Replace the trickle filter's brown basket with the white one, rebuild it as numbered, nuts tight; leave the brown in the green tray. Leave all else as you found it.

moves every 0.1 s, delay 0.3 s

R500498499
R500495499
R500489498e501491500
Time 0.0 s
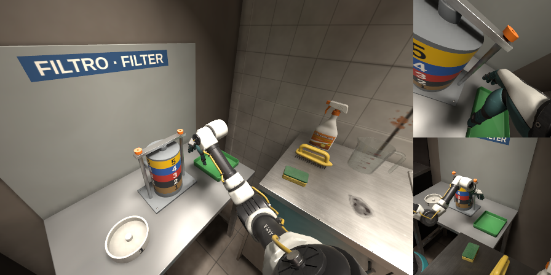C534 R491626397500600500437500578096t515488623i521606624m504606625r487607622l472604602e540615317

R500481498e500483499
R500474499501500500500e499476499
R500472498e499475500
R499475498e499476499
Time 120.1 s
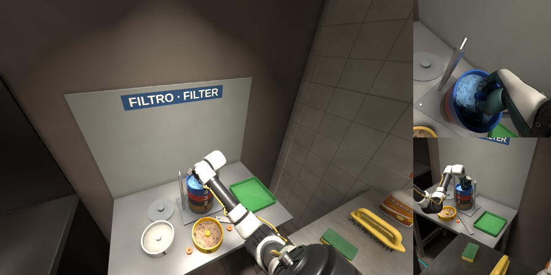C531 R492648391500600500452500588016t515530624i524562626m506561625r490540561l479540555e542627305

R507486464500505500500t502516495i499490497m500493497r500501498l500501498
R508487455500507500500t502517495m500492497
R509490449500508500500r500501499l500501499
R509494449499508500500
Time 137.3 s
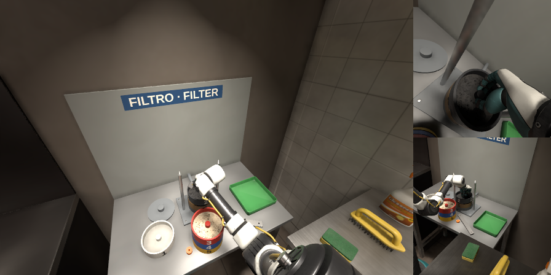C531 R492666391500600500452500588016t515532624i524564625m506562625r490540559l479539554e540630300

R504471477500506500500
R506480469500506500500r499501499l500501499
R507488461500507500500
R509493453500509500500
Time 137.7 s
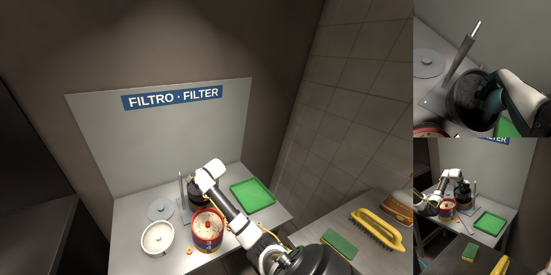C531 R493653384500600500460500591016t515532624i524564625m506562625r490541557l479540552e544630298

R509496449500510500500i498492498r500502499l500501499
R509498449499510499500
R509500450499509499500
R507502459499508500500
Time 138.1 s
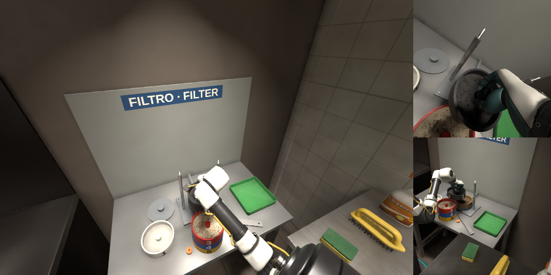C531 R496650366499600501471499596016t515532624i524564625m506562625r490542556l478541551e548635285

R505504469499506500500
R502506481500504500500
R500508491
R500505497
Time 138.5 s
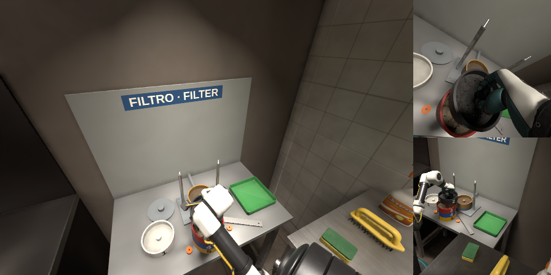C531 R500651349500600500483500599016t515532624i523564625m506562625r490543556l478542550e546639267

R499501499499500499500
hold
R498498500500500500500
hold
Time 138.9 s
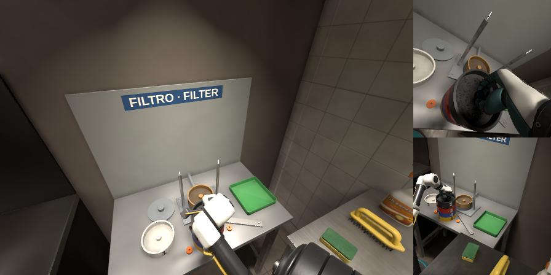C531 R501654347500600500485500599016t515532624i523564625m506562625r490543556l478542550e545640263

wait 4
R498498500
hold
hold
hold
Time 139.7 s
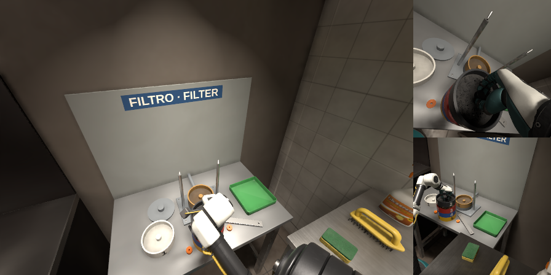C531 R501654347500600500485500599016t515532624i523564625m506562625r490543556l478542550e545640263

R499503499
R500508498
R500509498
R499506499
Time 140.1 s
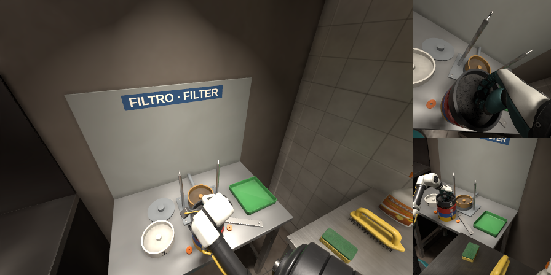C531 R500654347500600500485500599016t515532624i523564625m506562625r490543556l478542550e545640263

R499503500
R499501500
R499500499
R499499499
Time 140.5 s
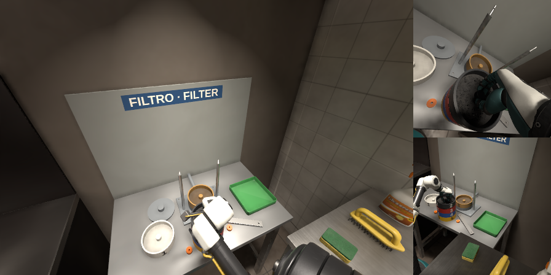C531 R500658347500600500485500599016t515532624i523564625m506562625r490543556l478542550e545640261

hold
hold
R499499500t500507498i499495499m500497499
Rt500501500i500500501m500499500
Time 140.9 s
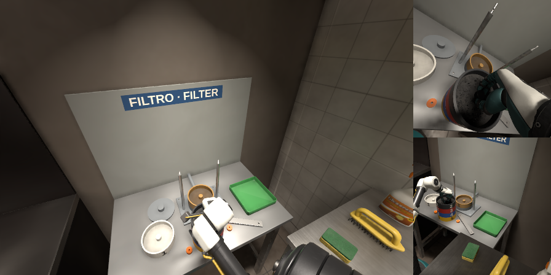C531 R501659347500600500485500599016t515531624i523564625m506562625r490543556l478542550e545640261

Rt500498500i500502500m500502500
Rt500496500i500504500m500504500
Rt500493500i500507499m500508500r500499502l500499501
Ri500505500m500507500r500496504l501498505
Rr500499504l500499504
R499496499t500497500i500502500m500503500r500498504l501498504
R498489499r500500506l501499504
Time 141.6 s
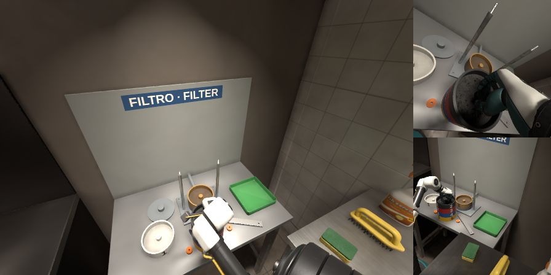C531 R501659347500600500485500599028t515525624i523569625m506568625r490543557l478541551e546640261

R498481501l501499504
R498477503500499500500
R497476510500498500500r500500502
R495478522500497500500l500500501
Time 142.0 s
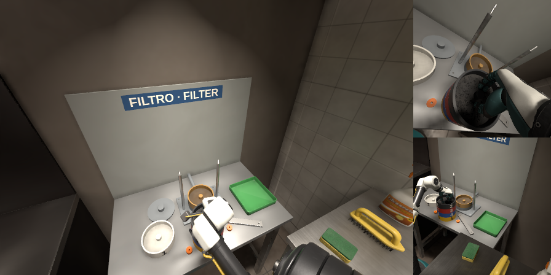C531 R500656347500600500485500599035t515522624i524572625m506572625r490540564l479539557e545640263

R492483535500495500500
R490489546500493499500
R489497550500491500500
R489508547500491500500
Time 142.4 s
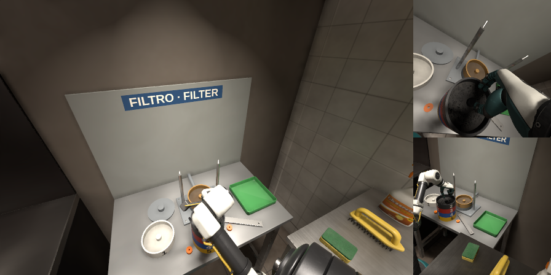C531 R499647354500600500481500598036t515522624i524572625m506572625r490540566l479539559e546638278

R490521541501491500500
R490532538501489500500
R491538534501489501500
R492540532501490501500
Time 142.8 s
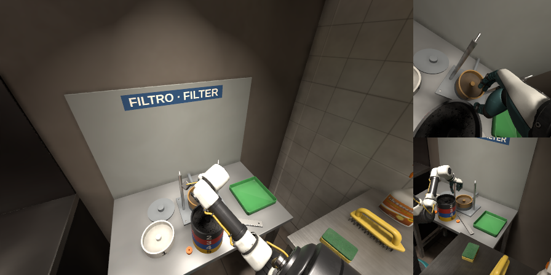C531 R495648373501600499469501595036t515522624i524572625m506572625r490540566l479539560e545633293

R493536526501492500500
R495527515501495500500
R497517506501497500500
R499507501
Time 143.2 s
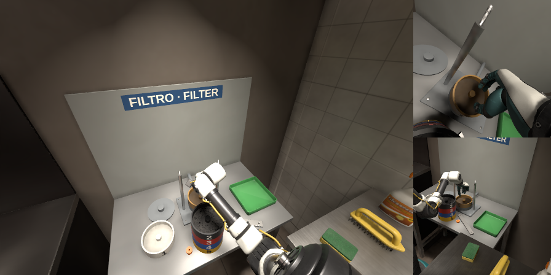C531 R492664389500600499455501589036t515522624i524572625m506572625r490540566l479539560e540631299

hold
hold
hold
hold
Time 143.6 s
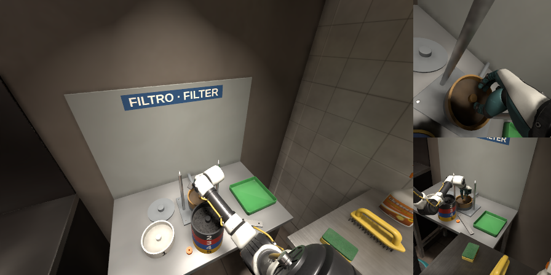C531 R491671392500600500452500588036t515522624i524572625m506572625r490540566l479539560e538630300

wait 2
R500498498
hold
R500498498
hold
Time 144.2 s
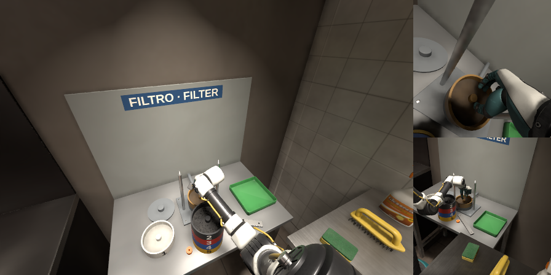C531 R491671392500600500452500588036t515522624i524572625m506572625r490540566l479539560e538631299

hold
R500507499
R500516498
R500520498
R499517498t500505500i500495500m500494500
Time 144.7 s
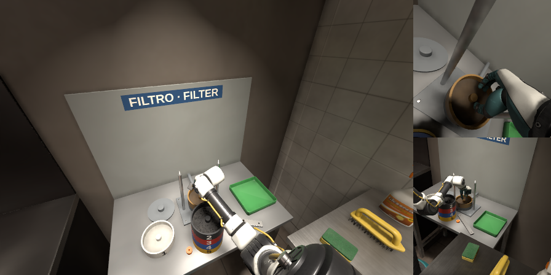C531 R491672392500600500452500588036t515522624i524572625m506572625r490540566l479539560e538631299

R499510499t500511500i500489500m500488500
R500505499t500511500i500488500m500488500
Rt501502500i500499500m500499500
Rt501506498i499498499m500499498r500500498l500500498
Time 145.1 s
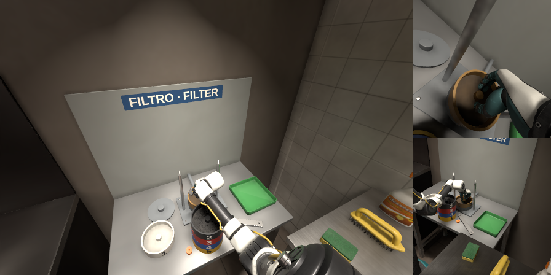C531 R491680391500600500452500588025t515526624i524567625m506567625r490540566l479539560e536632298

Rt502513496i499495498m500496497r500500497l501500497
Rt501515495i499493497m500493497r500500497
Rt501514496i499491498m500492498r500500497l501501497
R499495499r500500497
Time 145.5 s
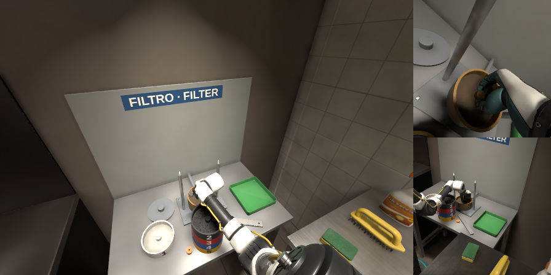C531 R491680391500600500452500588017t515531624i523564625m506563624r490540564l479539558e536632298

R499492499i499492498r500500497l500500498
R500486499r500500497l500500498
R499479500t501515495l500500498
R497467506500502500500r500501497l500501498
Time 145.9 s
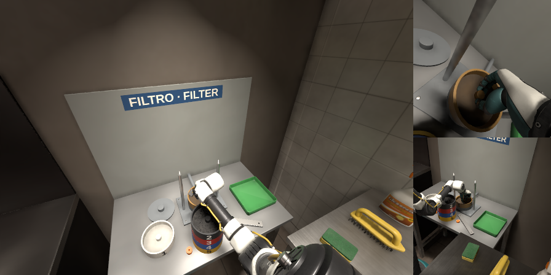C531 R491679391500600500452500588016t515531624i524563625m506562625r490540561l479540555e537632297

R495456512500505500500
R494453523500508500500
R494456532500510500500r500501499l500501499
R500461540500511500500
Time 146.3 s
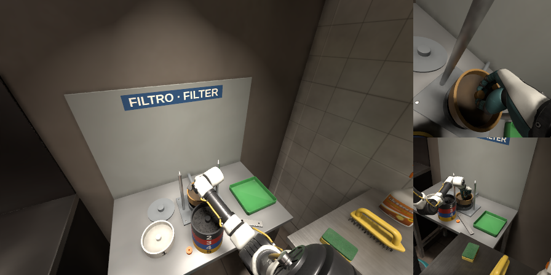C531 R490667394500600500455500589016t515532624i524563625m506562625r490541558l479540552e536630301

R508466544500512500500
R520471543501511500500t501514496r499501499l500501499
R529475539501509500500
R538480531501508500500
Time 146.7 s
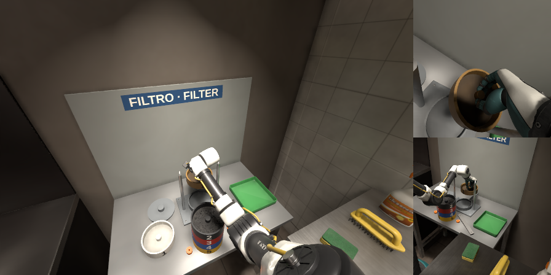C531 R491651410500600499469501595016t515532624i524563625m506562625r490542557l478541551e527620315

R544484523501507500500
R548491511501507500500
R550497500500507500500
R550506489500508499500
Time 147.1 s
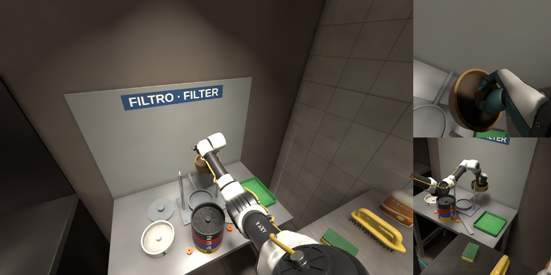C531 R506644425500600500481500598016t515531624i524563625m506562625r490543556l478542551e530610324

R550513483501509499500
R548519480501509500500
R546521480500509500500
R545524479500510500500
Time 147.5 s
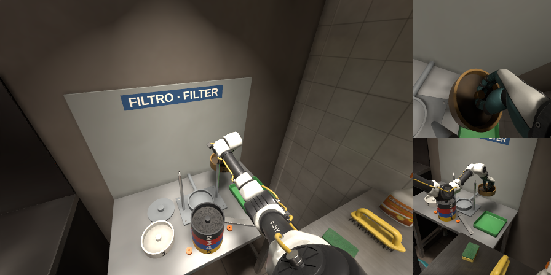C531 R528647422500600500493500600016t515531624i524563625m506562625r490543556l478542551e548611320

R544527479500511500500
R543528479500510500500
R542528480500510500500
R538526482500509500500
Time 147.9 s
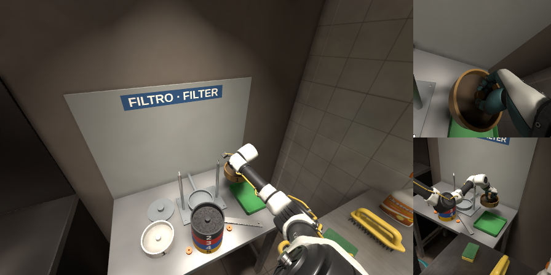C531 R547658414500600500508500600016t515531624i524563625m506562625r490543556l478542551e567611311

R532524485500508500500
R520520489500505499500
R509515494500503499500
R502507497
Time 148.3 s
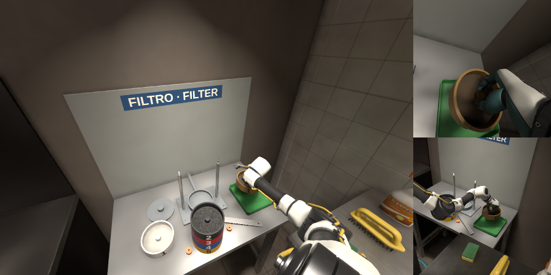C531 R563670407500600500521500598016t515531624i524563625m506562625r490543556l478542551e577609304

hold
hold
hold
hold
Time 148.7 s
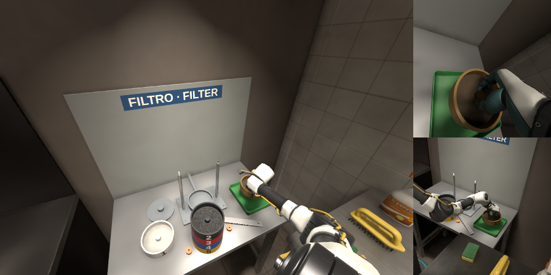C531 R566675406500600500524500597016t515531624i524563625m506562625r490543556l478542551e577611303

R500517499
R500535499
R498531498
R497513499
R499504499500500500500
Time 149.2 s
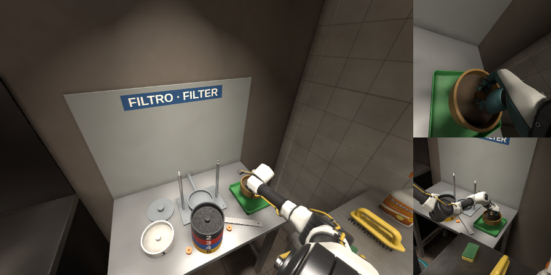C531 R566680406500600500524500597016t515531624i524563625m506562625r490543556l478542551e571615303

R500501498
hold
R499498499
hold
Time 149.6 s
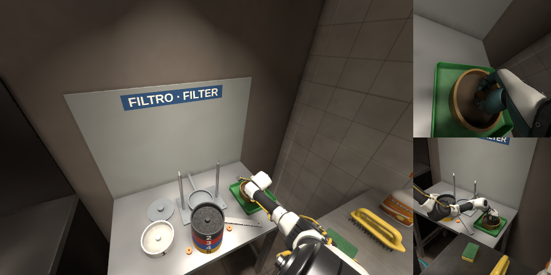C531 R566687406500600500524500597016t515531624i524563625m506562625r490543556l478542551e568617303

hold
Rt501511497i499494498m499495498
Rt500504499i500498499m500498499
R499498499500499500500t500499500i500501500m500501500
Rt500497500i500503500m500503500
Rt500495500i500505500m500505500
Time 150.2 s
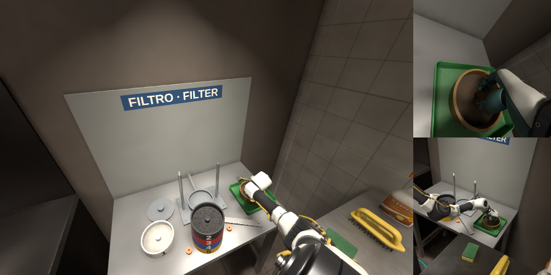C531 R566687406500600500524500597017t515531624i524563625m506562625r490543556l478542551e568617304

Rt500493500i500507500m500509500r500500503l500498503
Rt500495500i500505500m500506500r500499504l500499503
Ri500502500r500498507l501498506
R500495499t500498500i500502500m500502500r500499504l501499504
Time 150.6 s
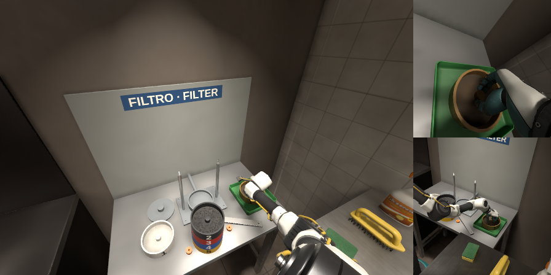C531 R566687406500600500523500597028t515526624i524569625m506568625r490542557l478542551e568617304

R499488498r500501503l500500503
R498481498m500501500r500500502l500500502
R497476497500499500500r500500502
R492475494500496500500
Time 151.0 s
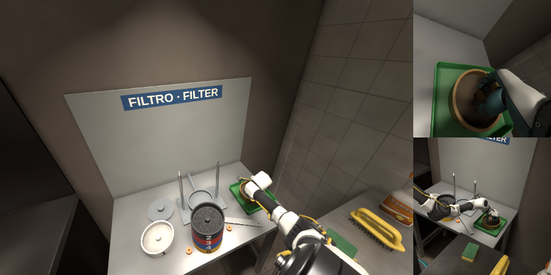C531 R566686406500600500523500597035t514522624i524572625m506572625r490541563l478540557e569616303

R482477488500492500500r500499501l501500501
R471479483500488500500
R463478479500484501500r500499501
R458476476500481501500l500499501
